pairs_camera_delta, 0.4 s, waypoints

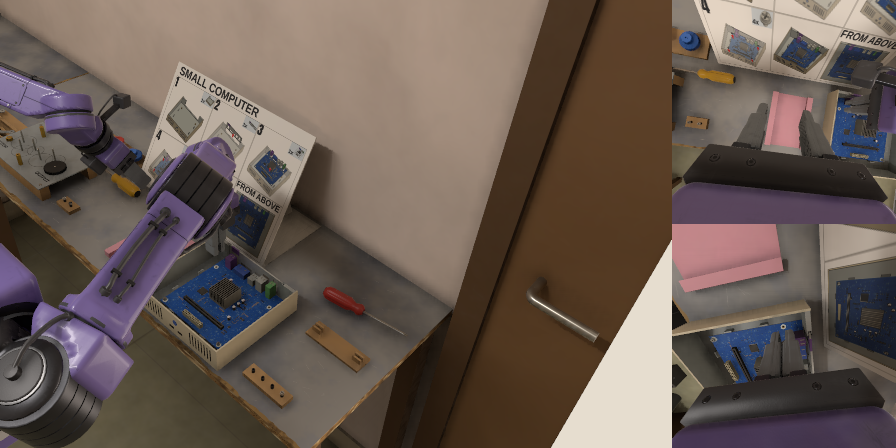R -244 44 1294, -8 75 65, 66 -45 60, 6. L -399 -98 1266, 25 42 87, 75 48 -45, 46. Base. Camera 974, 8 -75 -66

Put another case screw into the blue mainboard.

R: position x=-4 y=+16 z=+15 grip=-6 | L: position x=+0 y=+0 z=+0 | base forward=+0 left=+0 turn_left=+0.0
